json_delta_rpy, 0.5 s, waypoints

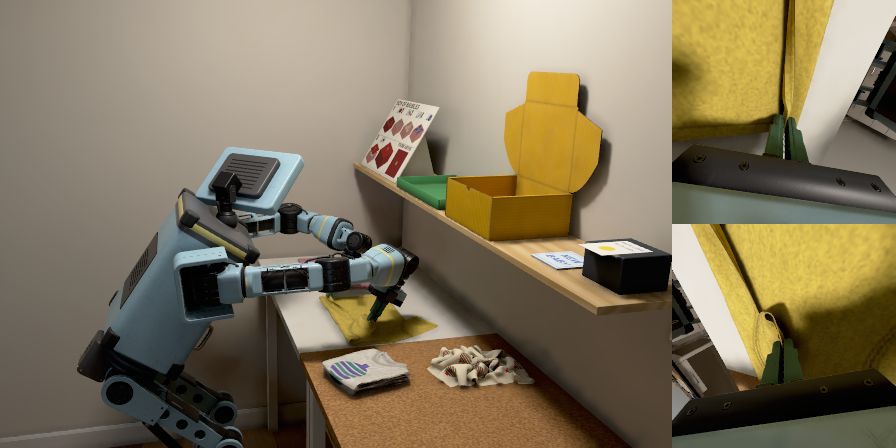R 582 -144 835, -48 -1 -88, 88 0 -48, 3. L 508 105 827, -48 0 -88, -88 1 48, 4. Base. Camera -6 -1941 1636, 24 94 -25, 97 -25 1

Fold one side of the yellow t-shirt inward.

{"right": {"position": {"x": 4.4, "y": 0.9, "z": -12.0}, "rotation": {"roll": -0.2, "pitch": 1.4, "yaw": 0.0}, "grip": 0.05}, "left": {"position": {"x": 1.9, "y": -0.5, "z": -4.0}, "rotation": {"roll": -0.1, "pitch": 1.6, "yaw": 0.0}, "grip": 0.06}, "base": {"forward": 0.0, "left": 0.4, "turn_left": 0.0}}
